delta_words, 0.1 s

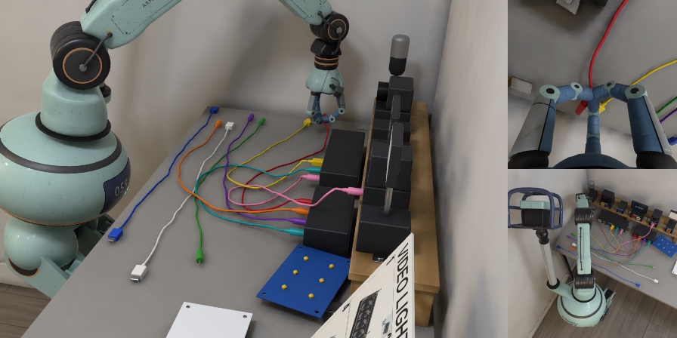R 196 621 1516, 1 100 0, -97 1 25, 0, tips 0 -6 132, 7 3 133, -5 5 131. Base. Camera 652, 1 45 89, 100 -3 0

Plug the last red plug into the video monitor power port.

R left 5 up 27 near 42 tipaway 1 cw 10 open 35t500526472i468482454m530481458 B500500500
